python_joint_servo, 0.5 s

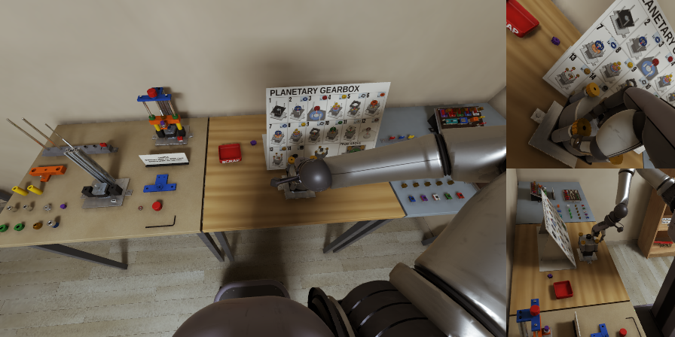R joints 130 49 27 134 43 56 -69, 435 -162 128, 0 0 -100, 98 -20 0, 11, tips 13 23 105, 13 56 106, 5 37 61, -8 34 54. Torso joints 809. Base. Camera 121 -7 669, 55 -4 -83, -7 -100 0
arm.servo_j([2.274, 0.851, 0.472, 2.336, 0.748, 0.970, -1.206])
arm.gripper.move(0.011)
arm.move_thumb(0.013, 0.023, 0.105)
arm.move_index(0.013, 0.056, 0.106)
arm.move_middle(0.005, 0.037, 0.061)
arm.move_ring(-0.008, 0.034, 0.054)
torso.move(0.809)
base.move(0.000, 0.000, 0.000)

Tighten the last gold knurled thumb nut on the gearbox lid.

arm.servo_j([2.066, 0.577, 0.742, 2.094, 1.326, 1.462, -0.508])
arm.gripper.move(0.000)
arm.move_thumb(0.013, 0.032, 0.102)
arm.move_index(0.015, 0.044, 0.102)
arm.move_middle(0.005, 0.037, 0.057)
arm.move_ring(-0.008, 0.034, 0.051)
